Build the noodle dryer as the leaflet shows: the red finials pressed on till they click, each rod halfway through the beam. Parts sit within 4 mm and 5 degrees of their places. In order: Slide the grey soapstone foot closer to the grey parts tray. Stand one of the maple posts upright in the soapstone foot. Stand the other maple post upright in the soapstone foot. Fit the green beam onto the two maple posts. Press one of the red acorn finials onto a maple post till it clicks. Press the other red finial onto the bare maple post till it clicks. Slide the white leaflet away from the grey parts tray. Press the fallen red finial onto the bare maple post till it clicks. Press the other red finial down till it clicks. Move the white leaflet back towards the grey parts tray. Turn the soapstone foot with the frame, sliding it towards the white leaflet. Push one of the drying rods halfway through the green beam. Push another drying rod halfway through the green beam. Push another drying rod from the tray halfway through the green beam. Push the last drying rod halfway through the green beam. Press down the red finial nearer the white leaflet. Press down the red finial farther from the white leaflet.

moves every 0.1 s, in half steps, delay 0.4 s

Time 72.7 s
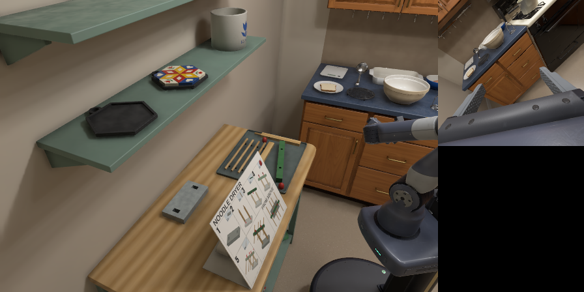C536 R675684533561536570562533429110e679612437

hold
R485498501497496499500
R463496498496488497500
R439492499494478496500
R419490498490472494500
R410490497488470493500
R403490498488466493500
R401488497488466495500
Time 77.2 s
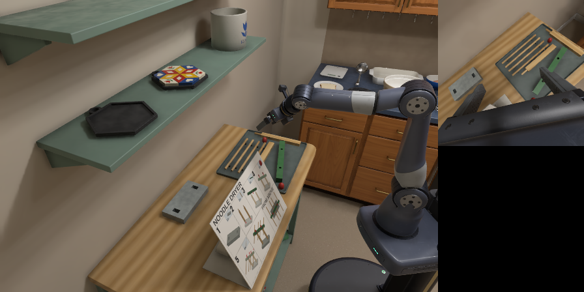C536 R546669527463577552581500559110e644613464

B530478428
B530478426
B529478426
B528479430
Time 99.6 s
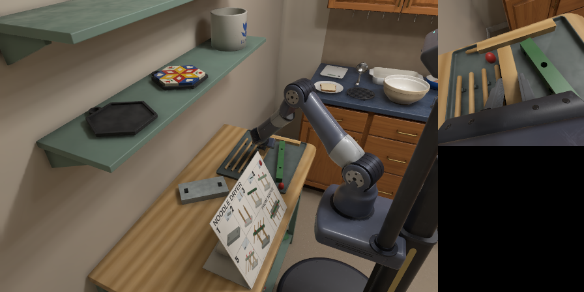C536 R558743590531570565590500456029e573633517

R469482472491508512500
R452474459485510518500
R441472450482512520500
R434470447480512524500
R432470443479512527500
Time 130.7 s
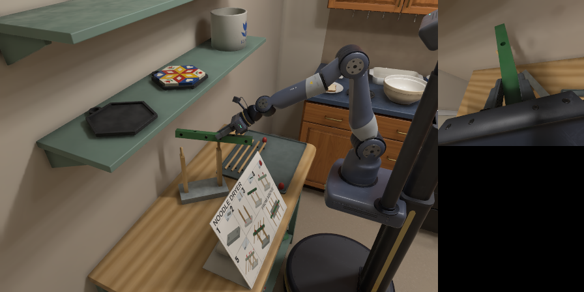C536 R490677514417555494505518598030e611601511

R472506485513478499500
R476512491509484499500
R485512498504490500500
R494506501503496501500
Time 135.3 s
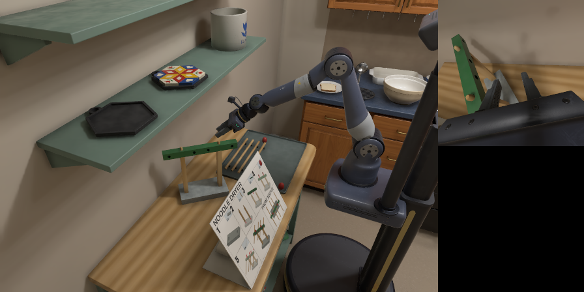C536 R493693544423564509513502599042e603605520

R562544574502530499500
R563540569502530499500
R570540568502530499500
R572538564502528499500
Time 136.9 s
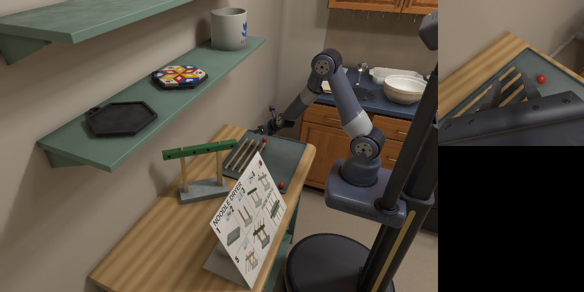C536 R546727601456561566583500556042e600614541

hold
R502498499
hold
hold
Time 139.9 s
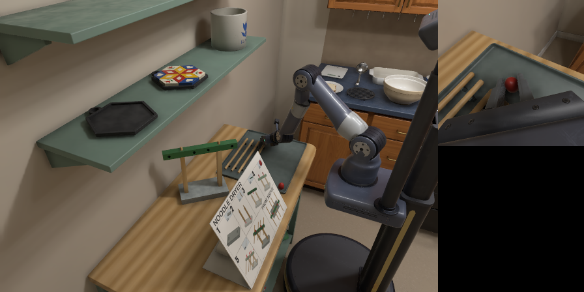C536 R556751617467557575592500540025e590636560

R502456499
R502458499
R502474499
hold
hold
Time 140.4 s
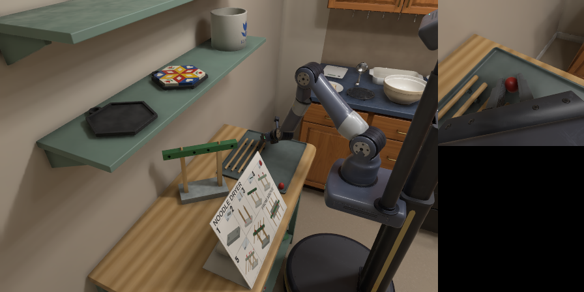C536 R556745617467557575592500540025e592630557

hold
R487484487500498500500
R472470470500494500500
R457458453500492500500
R448450445500490500500
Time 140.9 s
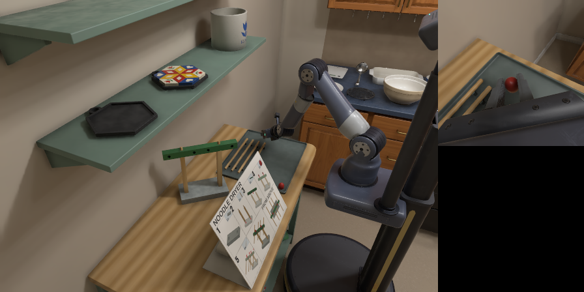C536 R556742617467557575592500540025e594628556

R442444440500488500500
R438442437500488500500
R438444437500488500500
R438446437500488500500
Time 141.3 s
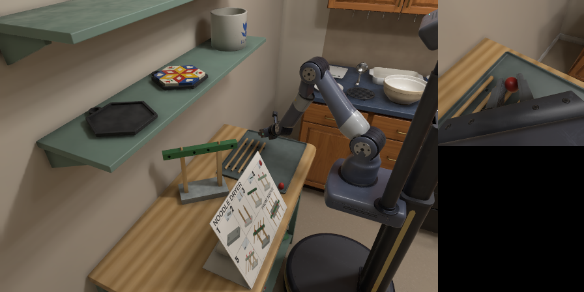C536 R550736611465557574590500543025e593623550

R438446437501486502500
R436446434501486502500
R437448435500488500500
R437450435500488500500
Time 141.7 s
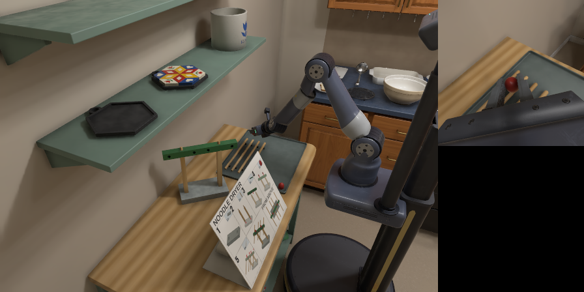C536 R537724597458557571586500551025e595615537

R433450433498486501500
R436450434498486501500
R434452430500486500500
R435454432500486500500
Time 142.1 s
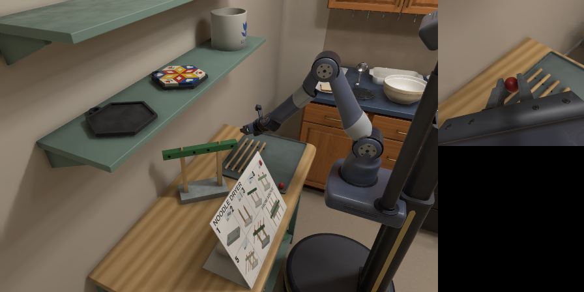C536 R523713582452557567581500559025e597610526

R432454431501486502500
R433456433501486502500
R433458433500486500500
R431458430500486500500
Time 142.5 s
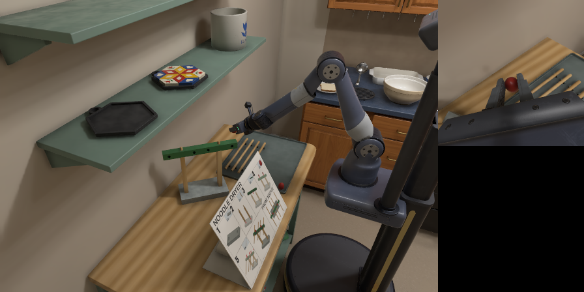C536 R508702567446557561575500566025e598608518

R433460429500486500500
R433462429499486503500
R433464429499486503500
R431466430500486500500
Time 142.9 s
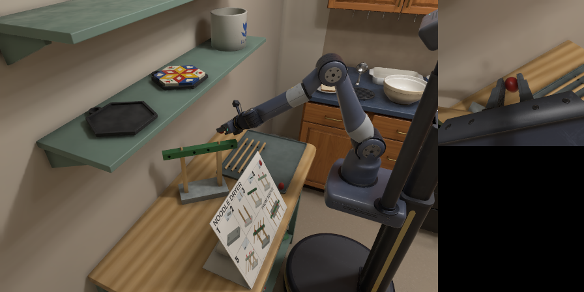C536 R491692550439557555567500575025e595609511

R431466430500486500500
R432468427501486502500
R433470429501486502500
R435474432498486501500
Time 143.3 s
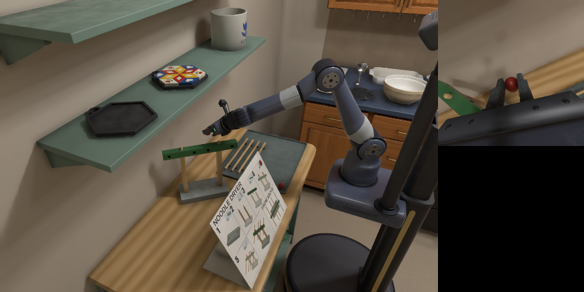C536 R478685536434557549560500580025e591612507

R447488444498488501500
R462502458501492502500
R478510476501494502500
R492514491
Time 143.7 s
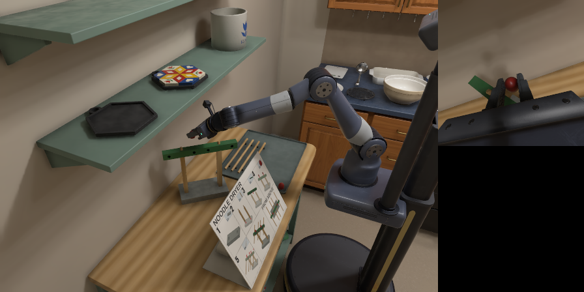C536 R462678520429557543551499586025e584618502

R499510498
hold
hold
R504498502
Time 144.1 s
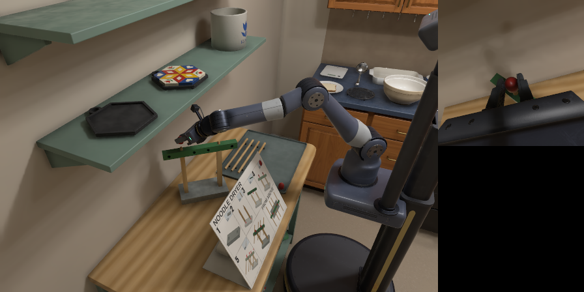C536 R453678510427557538545499589025e577625499

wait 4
R504498502
R505496504
hold
hold
hold
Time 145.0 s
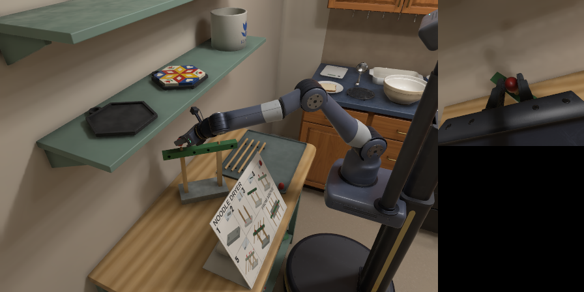C536 R452680509426557537545500589025e577626498

R506506499
R505512497498500501500
R503514498
R504514500
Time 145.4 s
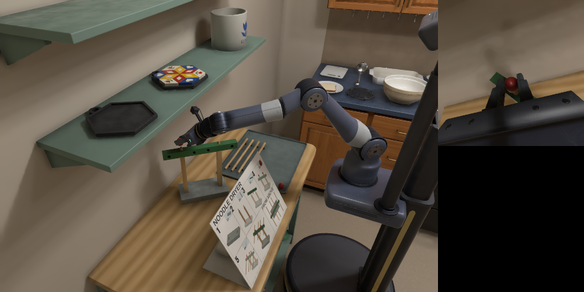C536 R452680510426557537545500589025e577625499

R506514501
R503514501
R501516502
R503516501
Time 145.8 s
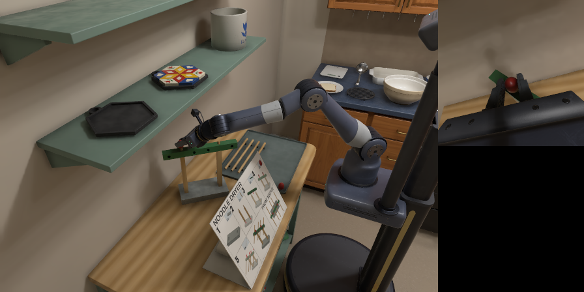C536 R453683509426557537545500589025e577626498

R504514502
R503516501
hold
hold
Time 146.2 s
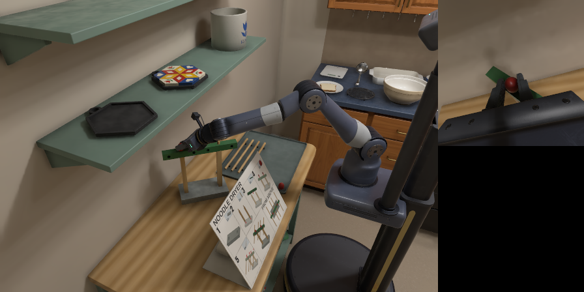C536 R453686509426556537545501589025e576627498

R504510502
R504504502
R502496503
R501492502
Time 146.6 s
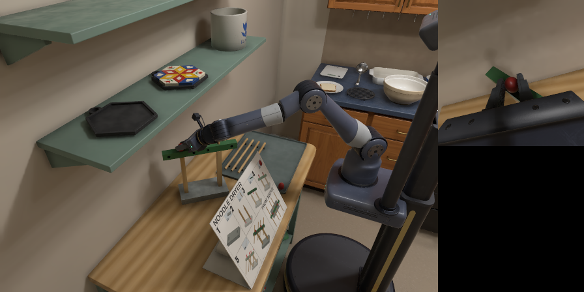C536 R453686509425555537545501589025e576627498

hold
hold
R506492501
hold
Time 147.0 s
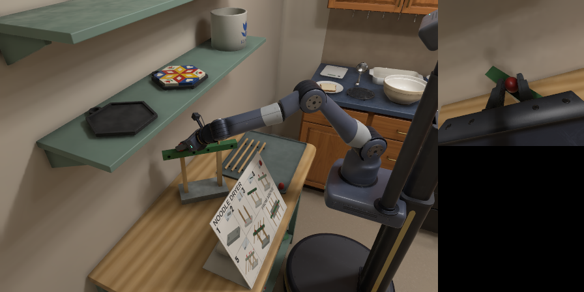C536 R453686509426557537545500589025e576627498

hold
R503490501
R504482502
R504484502
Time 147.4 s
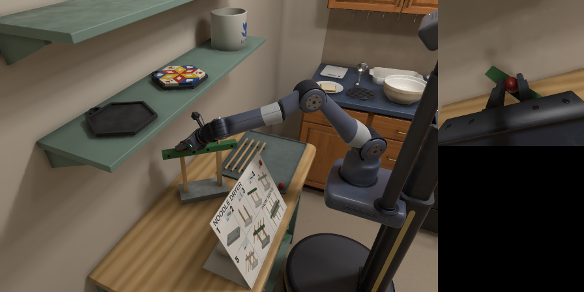C536 R453686509426557537545501589025e576626498

hold
hold
R503506501501498502500
R503514501
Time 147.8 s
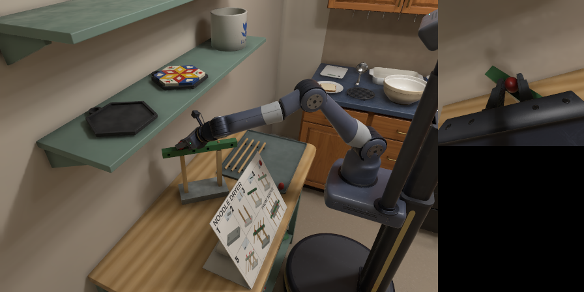C536 R453684509426557537545501589025e577626498

R503514501
R503510501501500502521
R503506501
hold
